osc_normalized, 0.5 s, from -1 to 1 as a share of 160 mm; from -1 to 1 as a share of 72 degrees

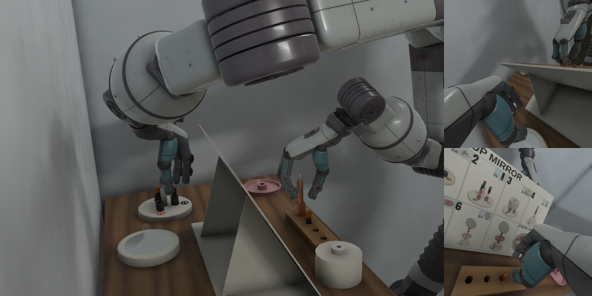R 355 1 105, 6 -2 -100, 99 -10 6, 23, tips 21 36 154, 33 80 154, 9 80 154. L 646 82 165, 0 0 -100, 18 98 0, 44, tips 21 -26 153, 34 -90 154, 9 -90 155. Base. Camera 386 1074 551, 14 -95 -29, -99 -13 -6

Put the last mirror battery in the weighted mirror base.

[-0.074, 0.031, -0.082, 0.011, 0.033, 0.029, 0.61, 0.000, 0.000, 0.000, 0.000, 0.000, 0.000, 0.000, 0.000, 0.000, 0.000, 0.000, 0.000, 0.000, 0.000, 0.000, 0.25, 0.000, 0.000, 0.000, 0.000, 0.000, 0.000, 0.000, 0.000, 0.000, 0.000, 0.000, 0.000]
